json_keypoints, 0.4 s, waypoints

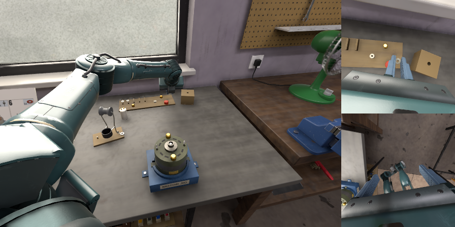R 351 -261 233, 1 0 -100, -37 -93 0, 110. L 687 439 75, 47 36 -81, 62 -79 0, 14. Base. Camera 101 48 473, 66 44 -61, 55 -83 0
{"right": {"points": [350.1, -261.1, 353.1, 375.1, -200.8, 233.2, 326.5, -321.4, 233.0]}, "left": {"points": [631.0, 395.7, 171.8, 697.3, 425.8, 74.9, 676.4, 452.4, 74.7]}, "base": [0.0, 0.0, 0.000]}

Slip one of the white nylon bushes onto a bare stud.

{"right": {"points": [350.2, -261.0, 353.0, 375.3, -200.7, 233.1, 326.7, -321.3, 232.8]}, "left": {"points": [603.1, 325.3, 192.0, 642.4, 384.3, 94.6, 624.1, 393.0, 94.6]}}
